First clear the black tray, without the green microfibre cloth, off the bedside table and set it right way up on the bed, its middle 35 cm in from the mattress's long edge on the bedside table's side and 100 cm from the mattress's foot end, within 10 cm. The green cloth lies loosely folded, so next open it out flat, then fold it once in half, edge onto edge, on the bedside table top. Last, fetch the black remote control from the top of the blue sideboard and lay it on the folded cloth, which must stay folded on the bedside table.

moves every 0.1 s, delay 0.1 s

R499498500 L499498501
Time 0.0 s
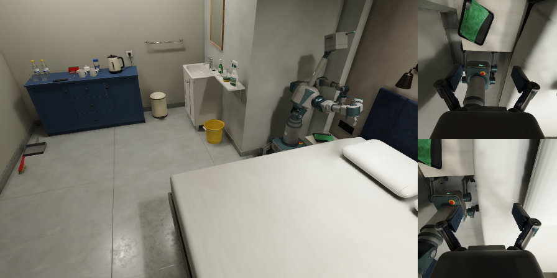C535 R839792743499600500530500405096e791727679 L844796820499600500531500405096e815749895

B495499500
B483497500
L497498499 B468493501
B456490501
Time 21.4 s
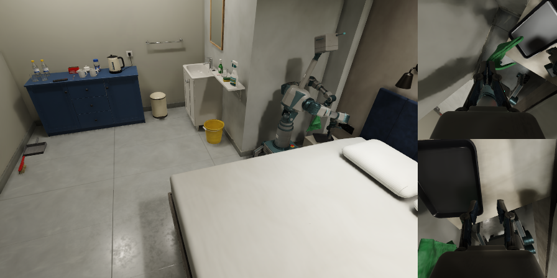C535 R842881817499600499489499401040e823785750 L814818848486588545558544431001e783746891

hold
hold
hold
R500498499
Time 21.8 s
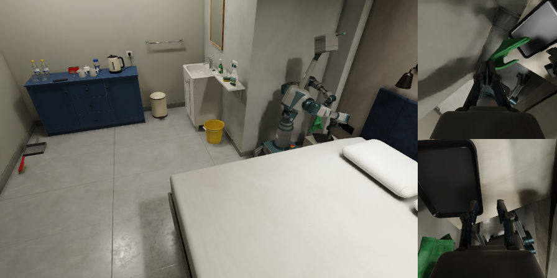C535 R842881817500600499489499401040e823785750 L814818848486588545558544431001e783746891

hold
hold
hold
hold
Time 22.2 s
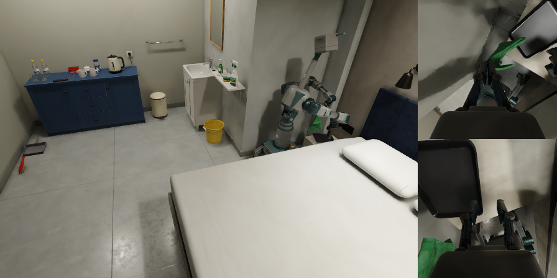C535 R843881817500600500489499401040e823785750 L814818848486588545558544431001e783746891

hold
hold
hold
hold
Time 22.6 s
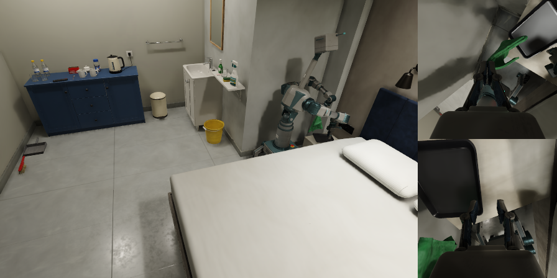C535 R843881817500600500489499401040e823785750 L814818848486588545558544431001e783746891

hold
hold
hold
R499500500
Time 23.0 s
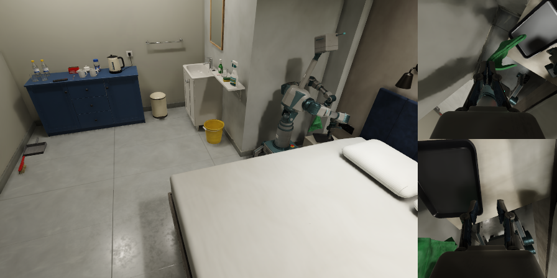C535 R843881817500600500489499401040e823785750 L814818848486588545558544431001e783746891

R500507503
R501515506
R502524510
R504529511500499499500
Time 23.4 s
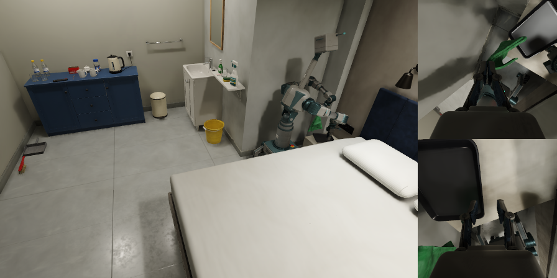C535 R843888820499600499489499401040e820790755 L814818848486588545558544431001e783746891

R503530510
R503528509
R501523506
R500516502
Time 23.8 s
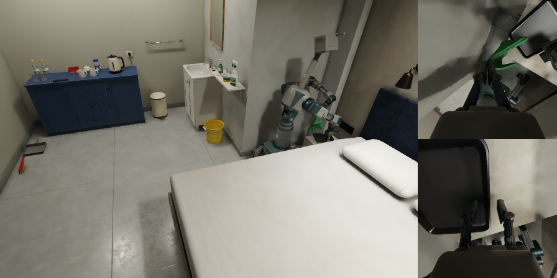C535 R845901823499600499490499401040e813800766 L814818848486588545558544431001e783746891

R499508500
hold
hold
R500497499500500500489
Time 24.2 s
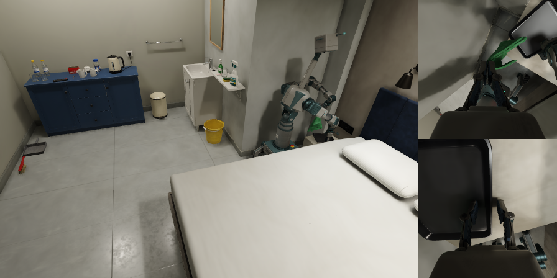C535 R845904823500600499490499401040e811801767 L814818848486588545558544431001e783746891

hold
hold
hold
R499498499500500500471
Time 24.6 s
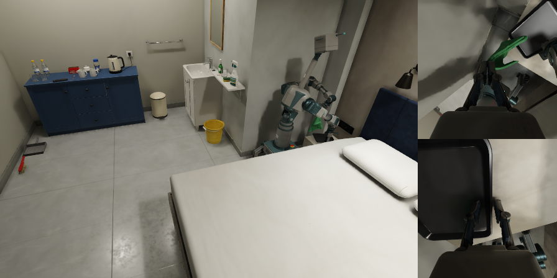C535 R845904823500600499490499401029e811801768 L814818848486588545558544431001e783746891

hold
hold
hold
hold
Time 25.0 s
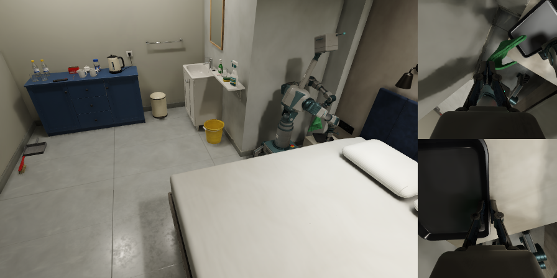C535 R845904823500600499490499401009e811801767 L814818848486588545558544431001e783746891

hold
hold
hold
hold
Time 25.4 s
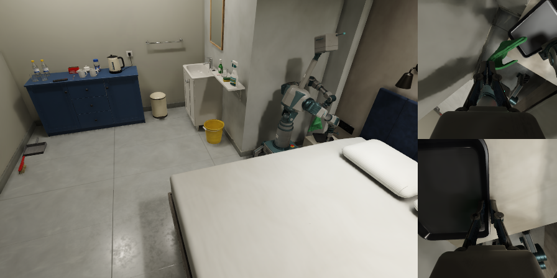C535 R845904823500600499490499401009e811801767 L814818848486588545558544431001e783746891

hold
R498496499500500500500
R498489496502500500500e508492491
R498481492504500499500
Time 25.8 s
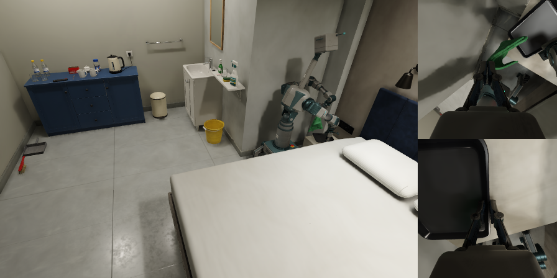C535 R845902823500600501490501401009e813800765 L814818848486588545558544431001e783746891

R497474487505500499500
R496469484506501500500
R496467480507503500500
R495466476508505499500
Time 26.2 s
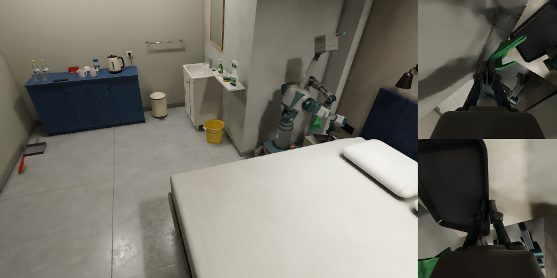C535 R844890816502599511488511401006e821791746 L814818848486588545558544431001e783746891

R494466472508507499500e508479451
R494467468507508499500e503479451
R493467467507509499500e498482450
R493465469508510499500e494483450
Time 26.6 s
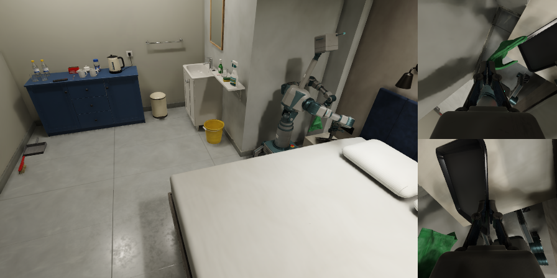C535 R842875803507597521477522405005e823781723 L814818848486588545558544431001e783746891

R493464472508510498500e491483453
R494461475508509498500
R494457480508508498500
R494456484508507497500
